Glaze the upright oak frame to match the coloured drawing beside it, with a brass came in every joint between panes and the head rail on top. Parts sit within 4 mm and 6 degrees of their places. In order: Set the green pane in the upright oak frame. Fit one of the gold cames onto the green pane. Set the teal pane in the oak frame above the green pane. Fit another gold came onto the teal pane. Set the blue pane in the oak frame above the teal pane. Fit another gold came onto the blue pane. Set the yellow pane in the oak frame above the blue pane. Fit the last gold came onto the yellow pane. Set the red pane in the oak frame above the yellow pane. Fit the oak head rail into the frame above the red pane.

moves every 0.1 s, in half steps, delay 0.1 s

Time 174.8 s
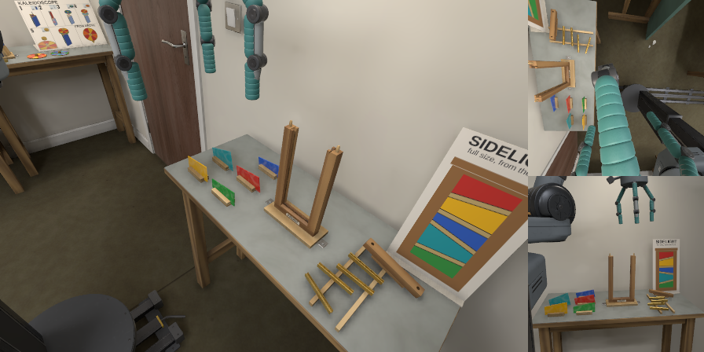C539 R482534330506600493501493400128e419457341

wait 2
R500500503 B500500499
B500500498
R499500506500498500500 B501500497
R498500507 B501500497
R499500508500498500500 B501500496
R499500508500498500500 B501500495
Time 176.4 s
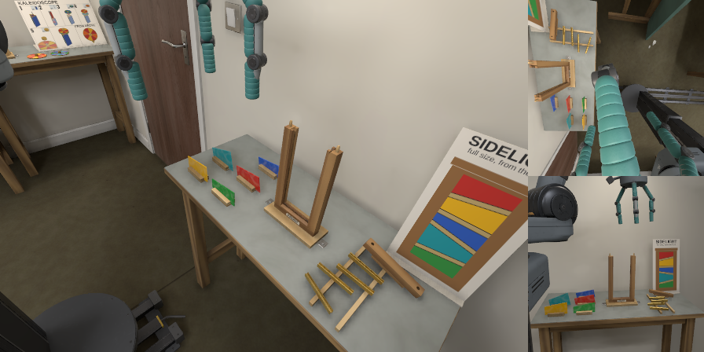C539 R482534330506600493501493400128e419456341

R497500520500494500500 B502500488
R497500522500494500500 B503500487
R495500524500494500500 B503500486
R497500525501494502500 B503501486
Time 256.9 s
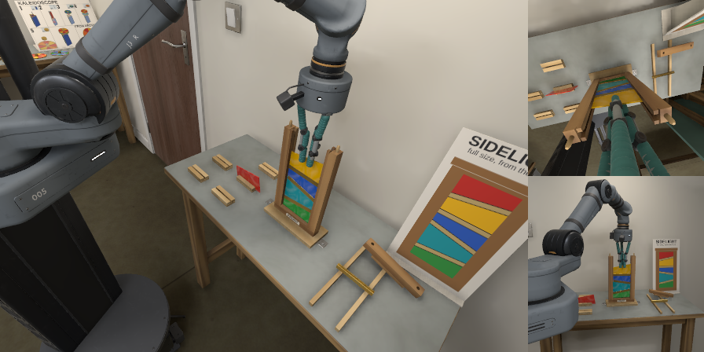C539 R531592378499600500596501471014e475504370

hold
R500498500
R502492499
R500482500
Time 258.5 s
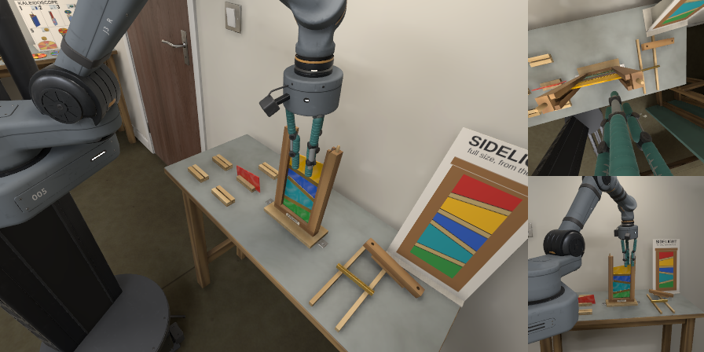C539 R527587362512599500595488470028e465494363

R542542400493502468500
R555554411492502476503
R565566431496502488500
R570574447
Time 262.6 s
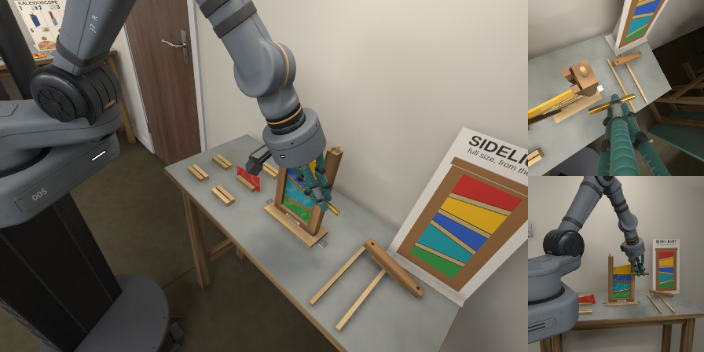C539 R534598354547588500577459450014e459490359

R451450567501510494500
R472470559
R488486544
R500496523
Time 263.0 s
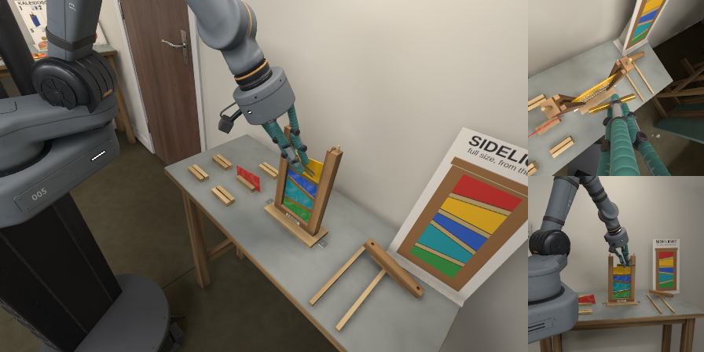C539 R523587368550586498572457445014e441485373

hold
hold
hold
R507500510
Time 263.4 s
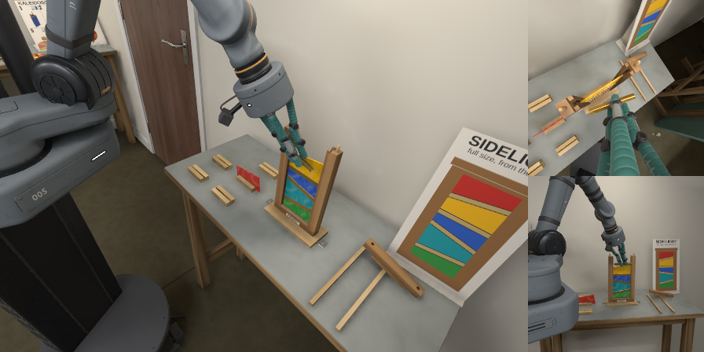C539 R523586370550587497572457445014e440485375

R516502518
R521504522500500503500
R521502522
R519502518497496500500
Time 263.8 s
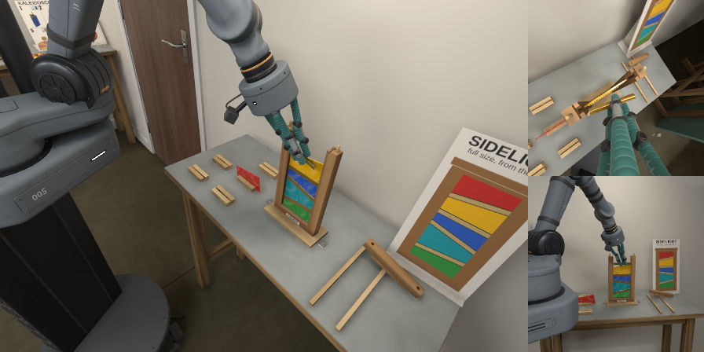C539 R526586373549587497572458445014e443487377

R515502516494488499500
R509502508492480496500
R503502500488474494500
R500502497488472494500
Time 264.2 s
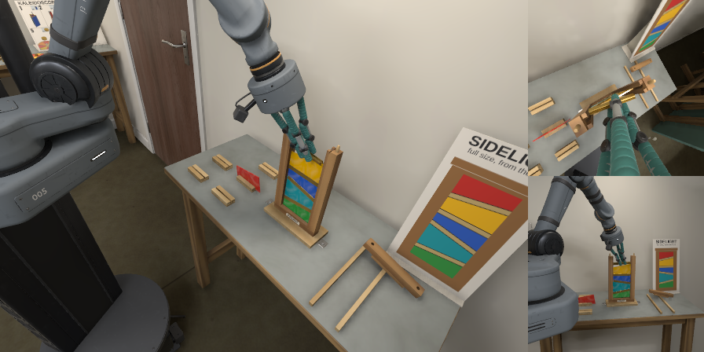C539 R529587377549587498576456453014e445488378

R500504497490476497500
R496510495493484500500
R499508498
R502506503
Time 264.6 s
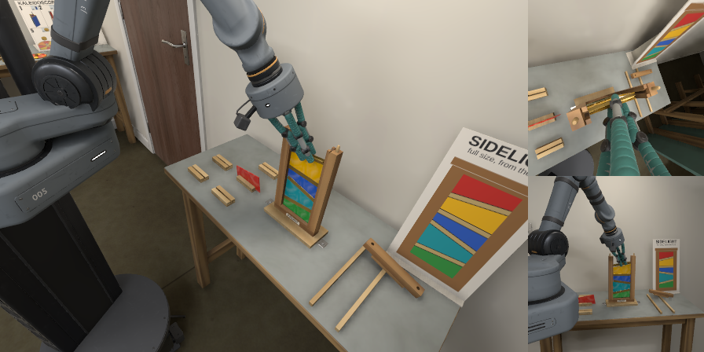C539 R530588376552585500581450470014e446487375

R505504506
R506502505
R506500505
R502502503
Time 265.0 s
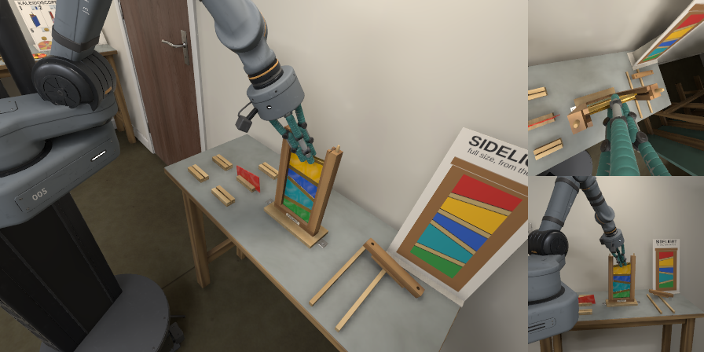C539 R530589377552585500582450470014e447488376

R502504503
hold
hold
hold
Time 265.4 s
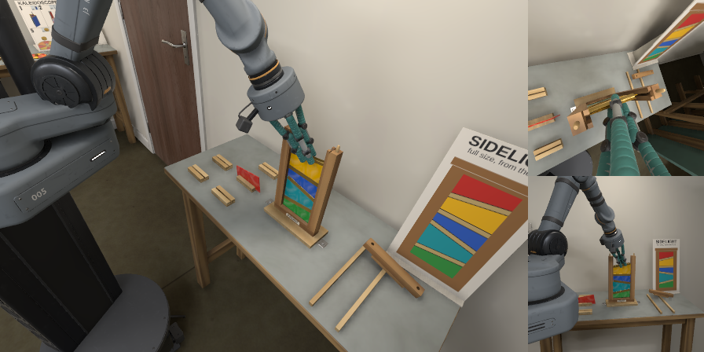C539 R530590377552586500582451470014e448488376

R504502505493502508500
R501502504486504515500
R501500504482504516500
R502500503483504518500
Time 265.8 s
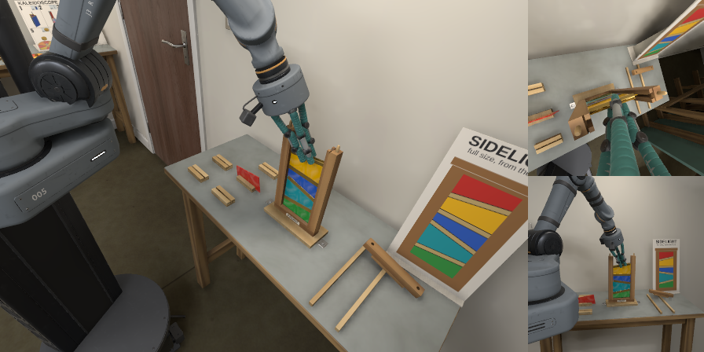C539 R531590377545589493585455472014e449490380

R502500503483506518500
R501500504485504516500
R501500504490502510500
R500500503498502504515
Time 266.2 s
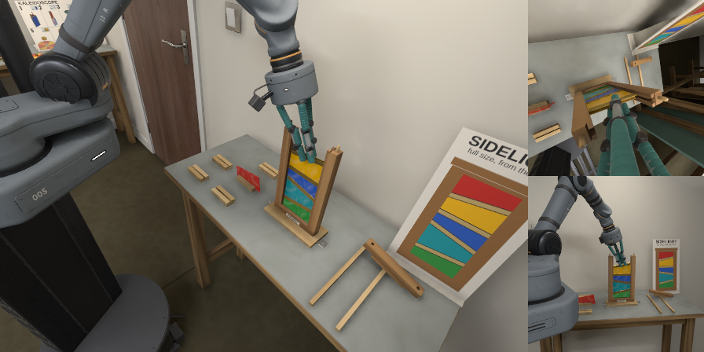C539 R531589377533592480589463474014e454494384

hold
hold
hold
hold
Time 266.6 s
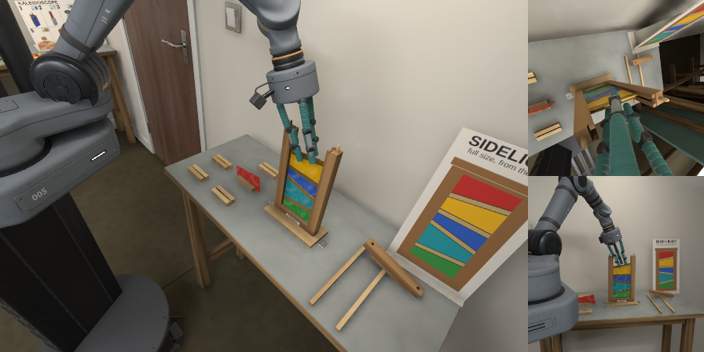C539 R531589378532593480589463474029e455495385

hold
hold
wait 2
R497492502
R492484503
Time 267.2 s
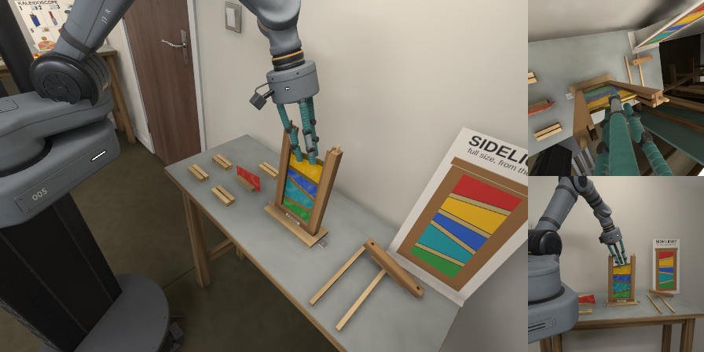C539 R531589378532593480589463474029e455495385

R491480504
R494482505
R498488504
hold
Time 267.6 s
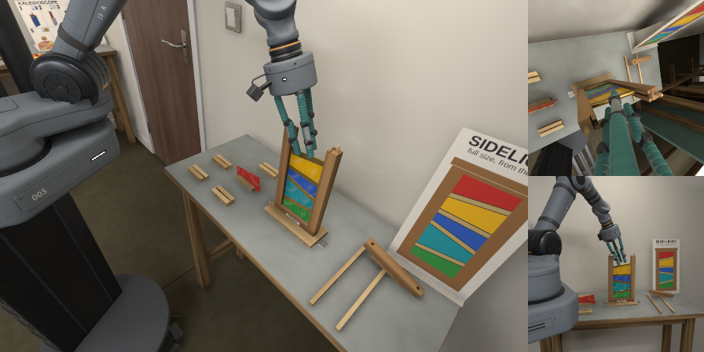C539 R529585379532593480589463474029e452493385

hold
hold
R480502493505512496500
R460504490512528493500
R448504494522550489500
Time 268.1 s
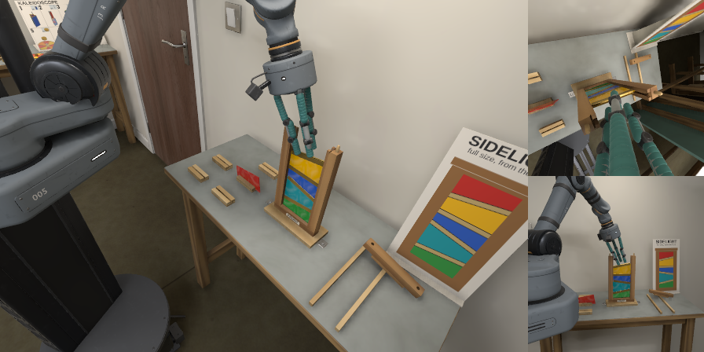C539 R528585378532593480588463470029e451492385

R447506500529566485500e450490507
R454508505534572485500e454494509
R458508511535574486503
R465512517538574487503
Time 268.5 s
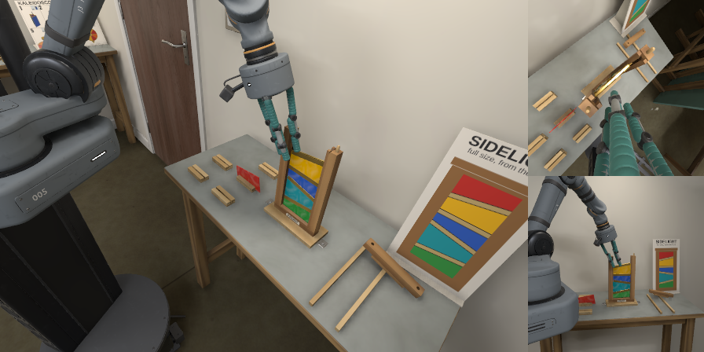C539 R517587378534593485560466428029e440489386

R469514519539574488500
R474512522540574490500
R477512525538572491500
R478514524540572493500
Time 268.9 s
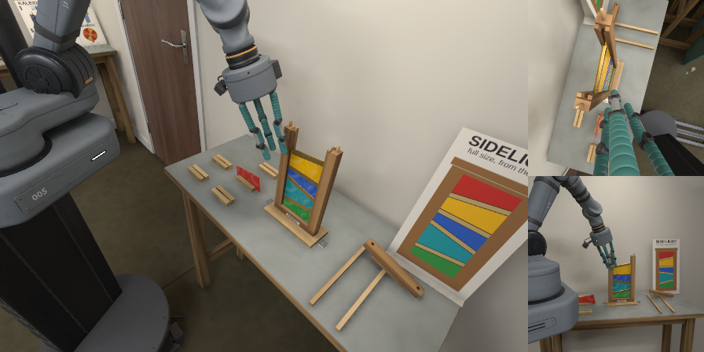C539 R510589382537593492508488401032e434488387

R479514526541574494500
R482514526541574494503
R482516529540572497504
R483516530540572500500
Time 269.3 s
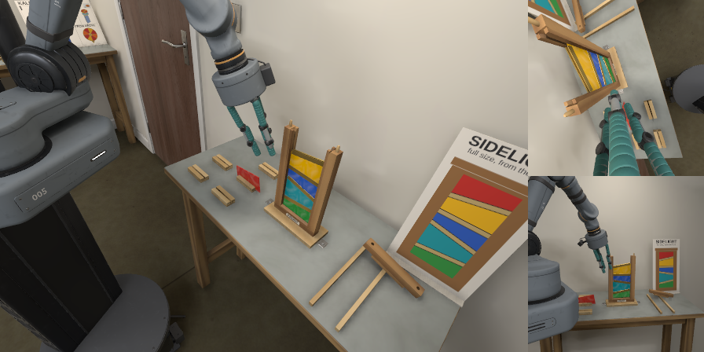C539 R506592388539592499454518413032e430488388

R486516531538572501500
R486518531537574502500e502500509
R484520535535576506503e507500512
R483524538533578510500e510506517
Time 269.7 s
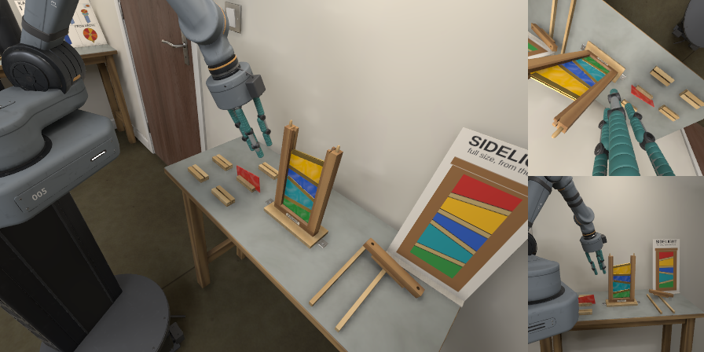C539 R502596395539592504417537459036e429489390

R483528543526576515500e514514525
R475538554513566520500e526526541
R470552563501556524500e544534555
R468566564489534526500e555544563
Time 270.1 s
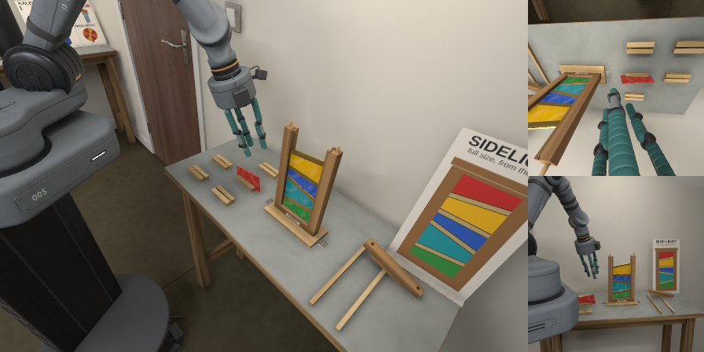C539 R498602404530595500406530516039e433492396

R469574559484514525500
R473562543488504517500
R481542527
R490520513
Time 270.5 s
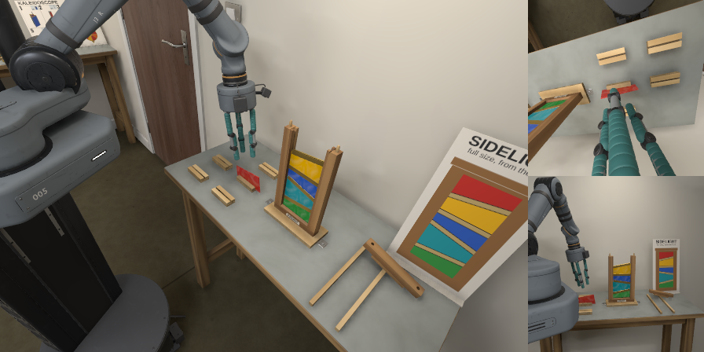C539 R491617416512598486406516530039e443503409

R497506502
hold
hold
R507514502501500502500
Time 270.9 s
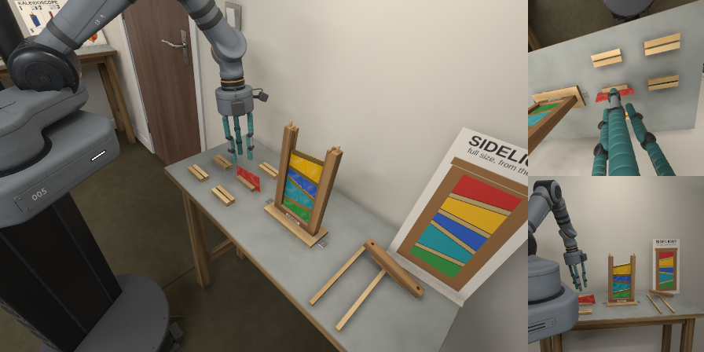C539 R490620418512598487406516529039e444504410

R514530502501498502500
R520542503
R521544504501498502500
R514540502
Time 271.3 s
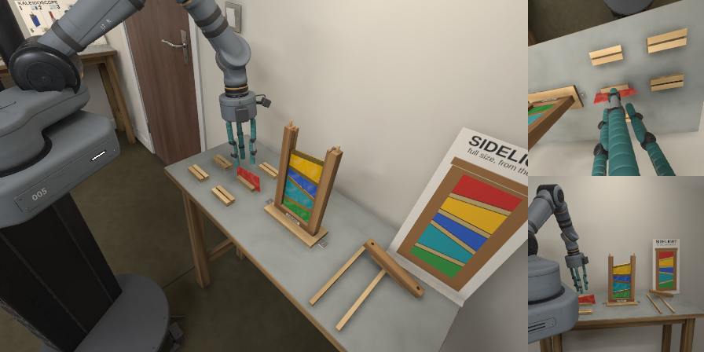C539 R492625418511599487405515529039e448509411

R509534498
R506528498
R503524498500500500468
R502516499
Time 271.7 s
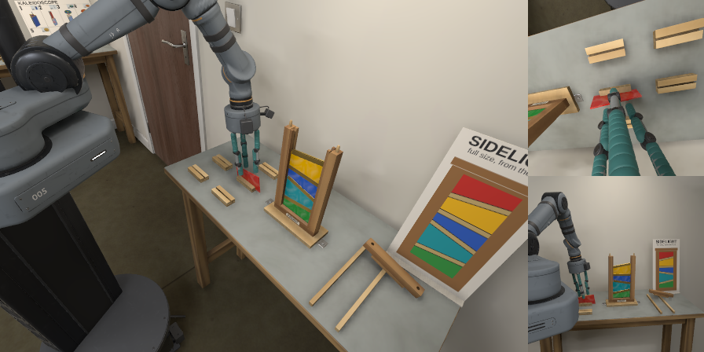C539 R495633418511599488405514528039e453515412

R502508499
hold
hold
hold
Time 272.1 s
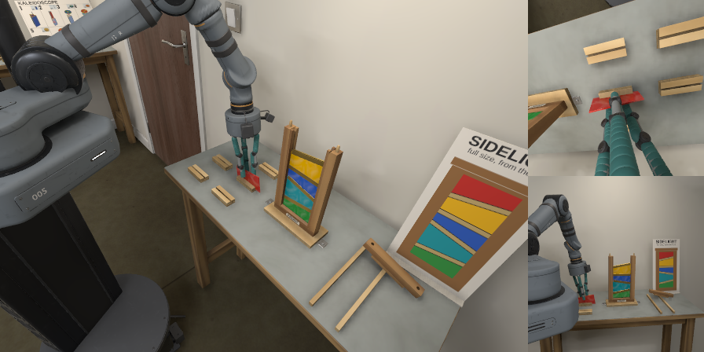C539 R495636418510599487405514528019e454516412

hold
hold
R502482499
R505462494500498500497
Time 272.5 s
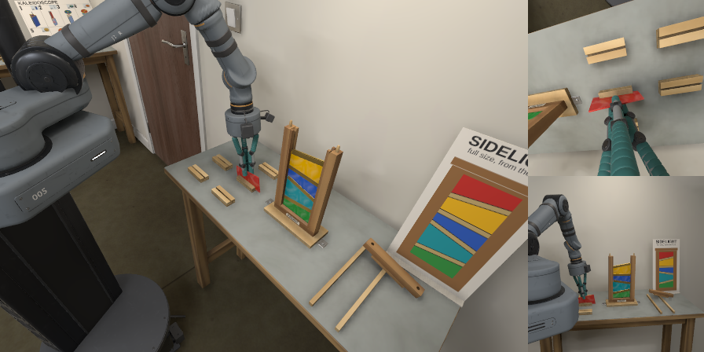C539 R495636418511599488405514528008e454516412

R513444480498488501500
R517434467498476504500
R521426454496452508500
R520422450496430511500
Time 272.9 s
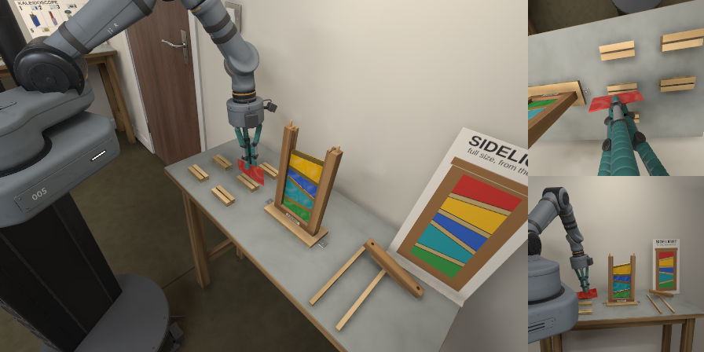C539 R498624414511599488403513519007e452508408

R517426452494422512500
R512436456494420512500
R509442458494420512500
R510444460496418511500
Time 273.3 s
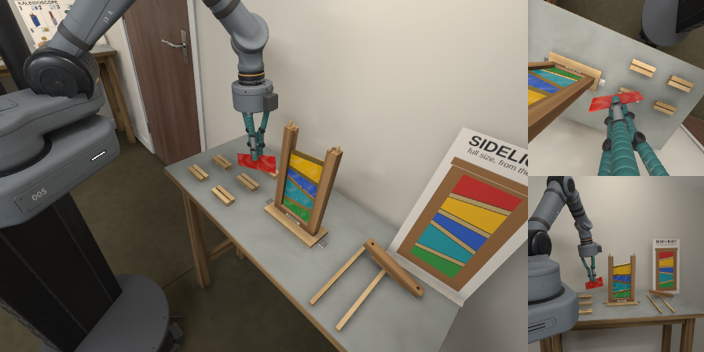C539 R501608404509599490407505463007e451498397

R511446462497418512500
R511448462497418512500
R511450464497418510500
R512450466499418508500
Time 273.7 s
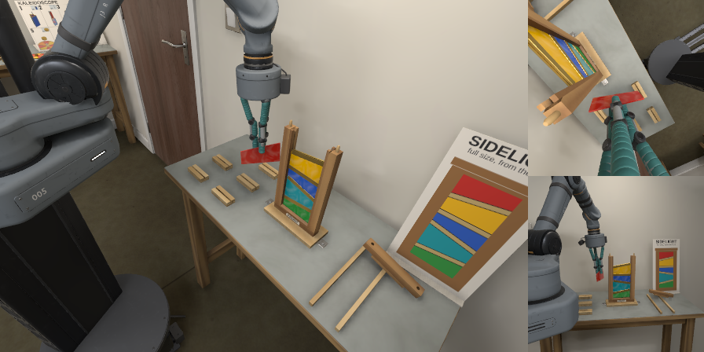C539 R503596395507599492446497416007e450491388

R512450466499420508500
R515450466499420508500
R517448467500418507500e509496468
R520446467500418507500
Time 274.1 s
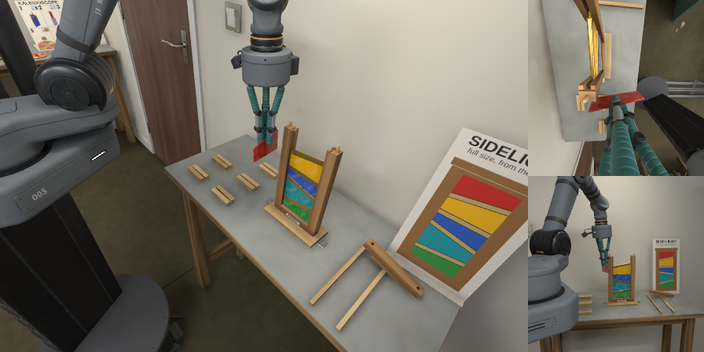C539 R506585388505600495504495400007e450488379

R524446469500418507500
R531444469500418507500
R540442470501418504500
R548440474502420503500
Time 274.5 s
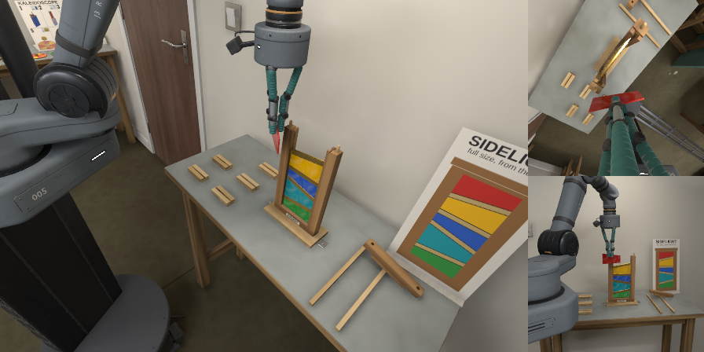C539 R511572381501600498562498422007e453488372

R557446482502432503500
R566456488501444502500
R562474496501462502500
R552492503500482500500
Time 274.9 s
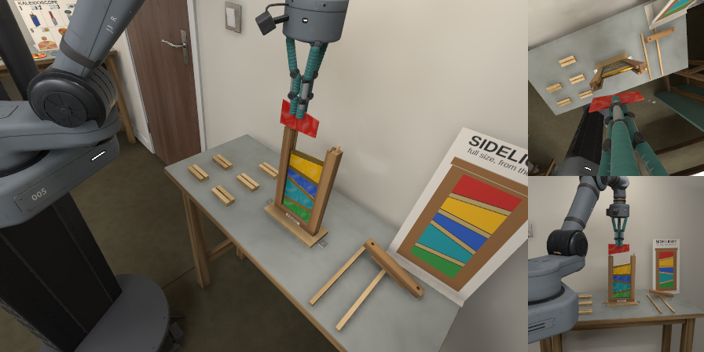C539 R523560376500600500593500463007e466495366

R535500506
hold
hold
hold
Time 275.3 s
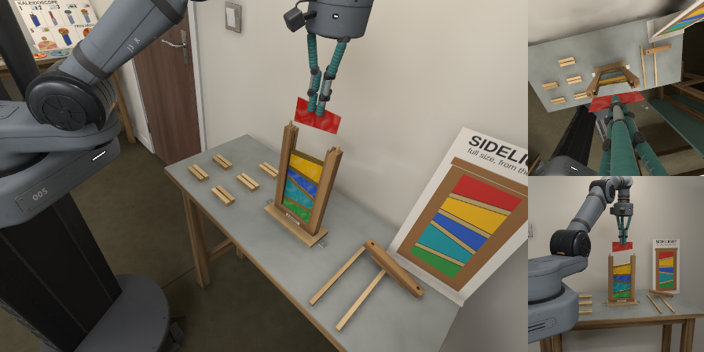C539 R531559377499600500596501470007e476503367

R504514505499500498500
R503526508496500498500
R502528506
R501524502
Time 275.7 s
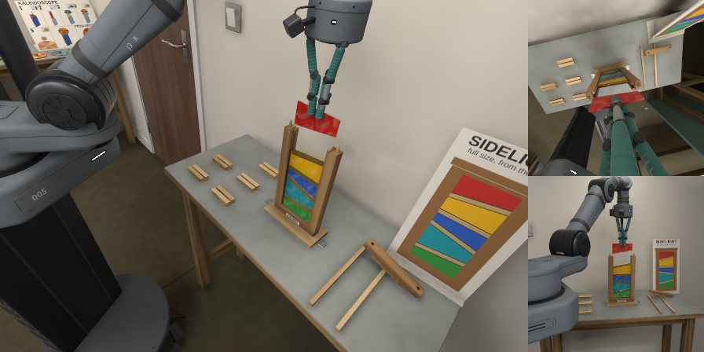C539 R531562378500600499596500471007e475502368

R502524499
R500524500
R498524501
R500524500
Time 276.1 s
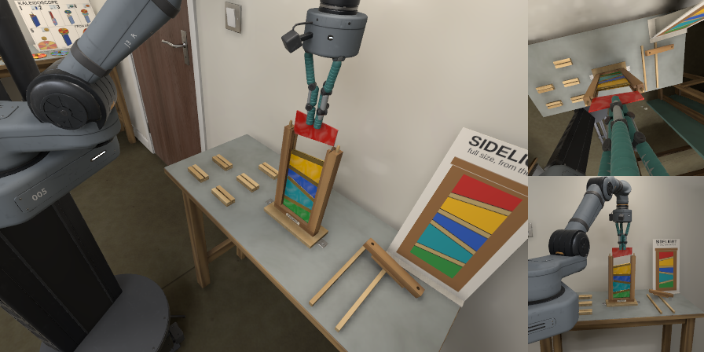C539 R531568378500600498596499470007e474501368

R500532500
R500540497
R500534500
R500524500
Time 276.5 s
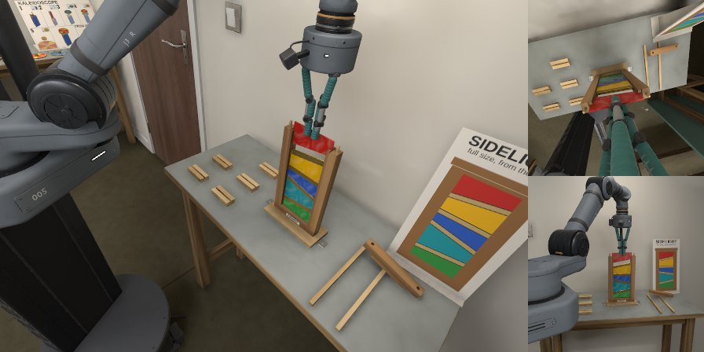C539 R531575378500600498596499470007e473501368

R500518500
R500516500
hold
R500502500
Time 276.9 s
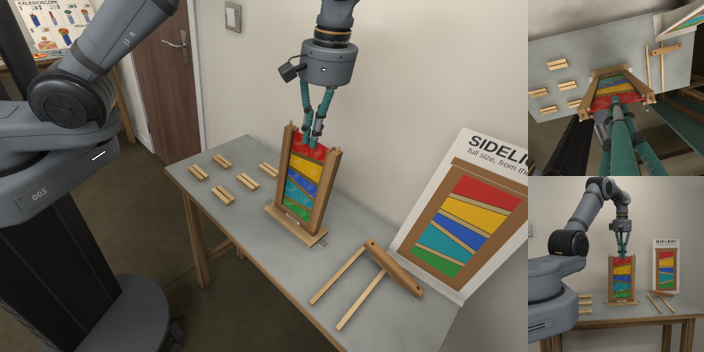C539 R531580378500600498596499471007e473501368

hold
hold
R502500499500500500518
R502498499
hold
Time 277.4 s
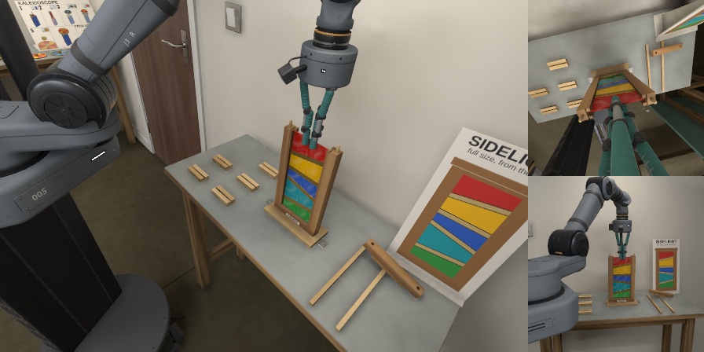C539 R531580378500600499596499471011e473501368

hold
hold
hold
R500492500
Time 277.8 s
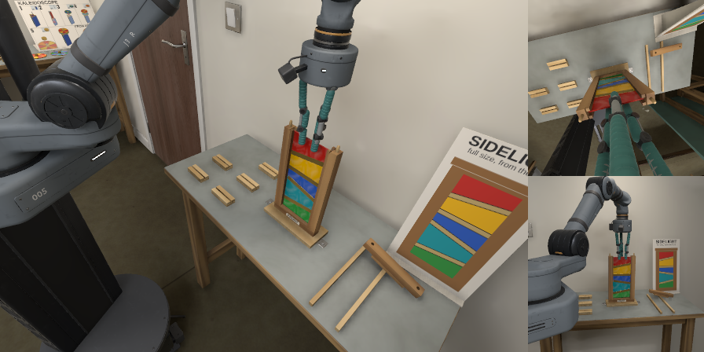C539 R531580378500600499596499471025e473501368

R498482501
R498480501
R500482500
R500490500
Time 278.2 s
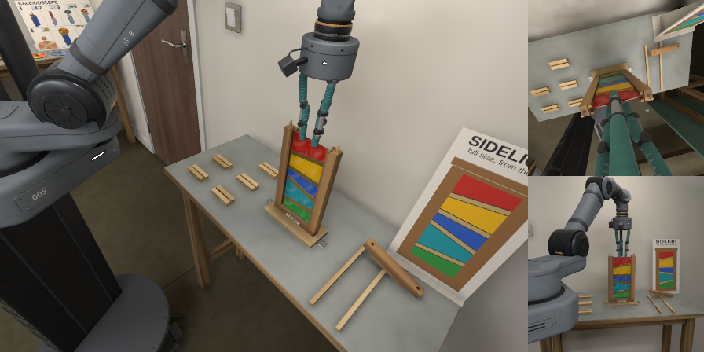C539 R531576378501600499596499471025e473500368

R500498500
hold
hold
R490482487500500497500
R484462472501500492500
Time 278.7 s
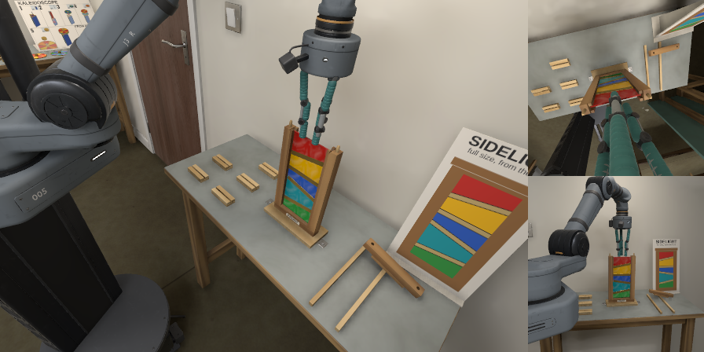C539 R531575378500600499596499471026e473500368

R493440448502502476500e428444474
R512432430504502459507e405436467
R549460423503504448500
R582500420499506446516
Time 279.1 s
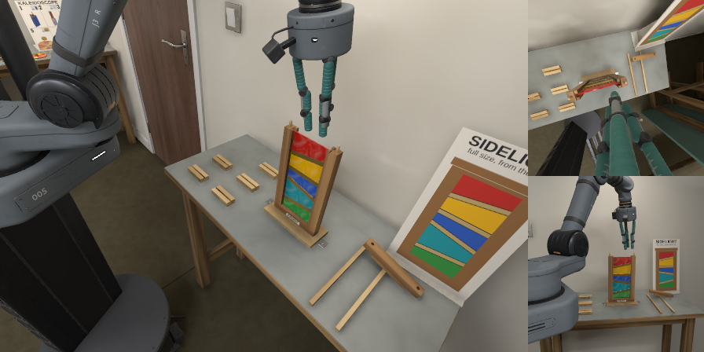C539 R532563366524597501593478469028e459489362

R597544432497506460500
R595572446497508477512
R585590456498508487500
R577598462498506494510
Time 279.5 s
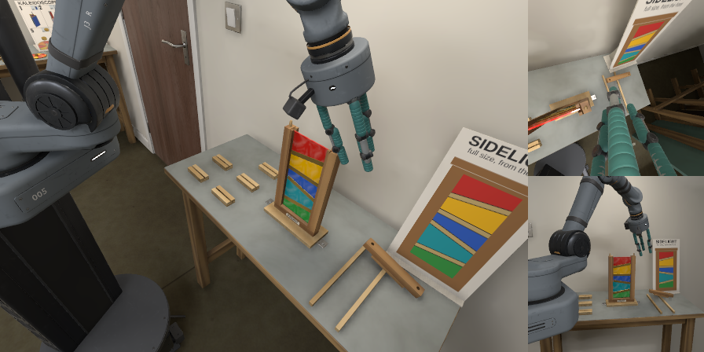C539 R552574352547588498582455465049e459489356

R570604467500506497500
R567610472504506502500
R562616479509504508500
R557618482514500512500
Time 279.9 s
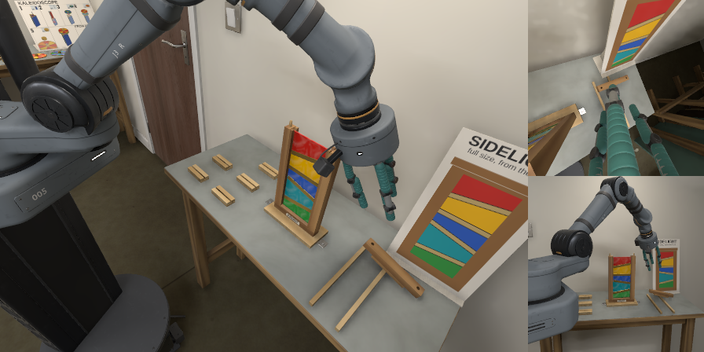C539 R566596345546589497581457461055e477503352

R549614485516500511500
R544602489513500508500
R533578497
R521554502504498499500
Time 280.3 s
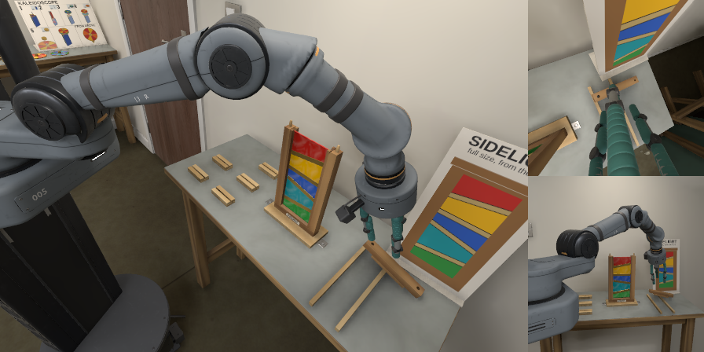C539 R577619342538592505584468457055e492528343

R511528504
hold
R501502502
hold
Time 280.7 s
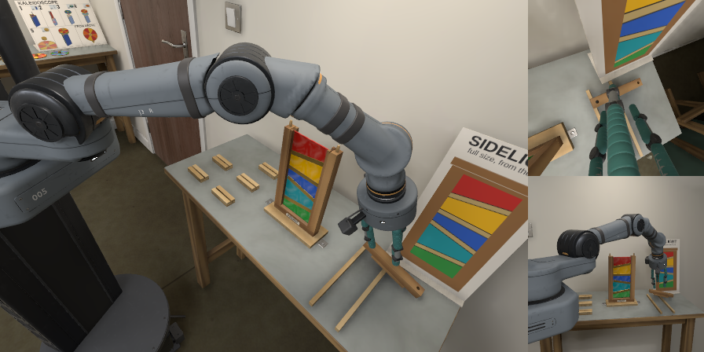C539 R579624342539592507584468457055e495536342

hold
hold
R503516500
R503534500
R504548499
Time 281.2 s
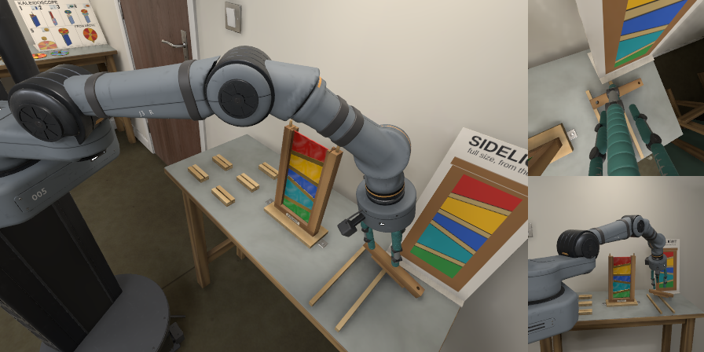C539 R579627342539592507584468457055e495537342

R506550501
R507542502
R510534503
R511528502
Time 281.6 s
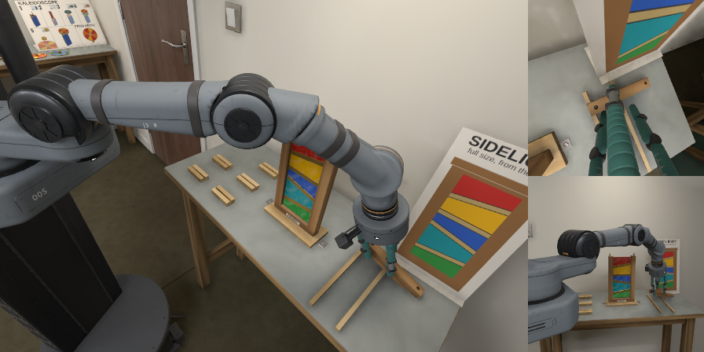C539 R580636342539592507584468457055e497546342

R511524502500500500475
R507516500
R503508500
hold
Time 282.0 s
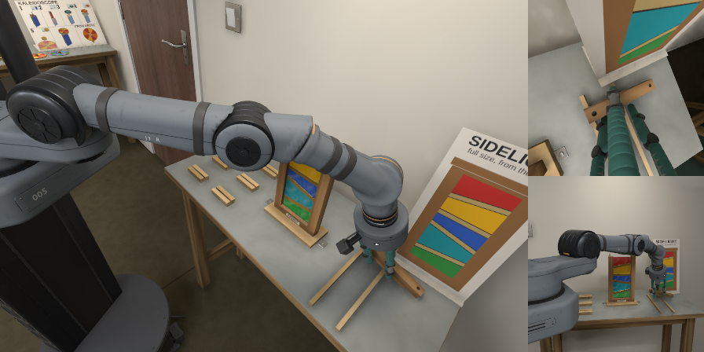C539 R582641342538592507584468457045e497557342

hold
hold
hold
R500500500500500500493
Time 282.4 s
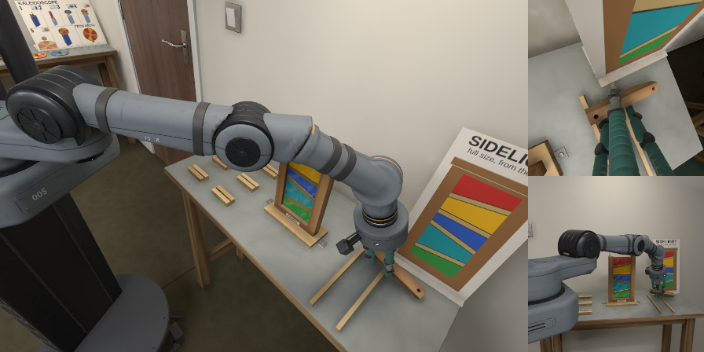C539 R582641343538592507584468457036e497557342

R500500500500500500504
hold
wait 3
R500484500
R500462500
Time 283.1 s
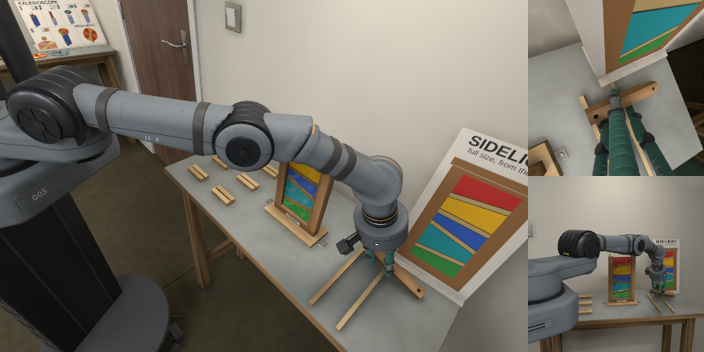C539 R582641343538592507584468457035e497557342

R498438501496500498500
R494420505495500496500
R487398510493500490500e478380534
R481386512489500486500e461370545
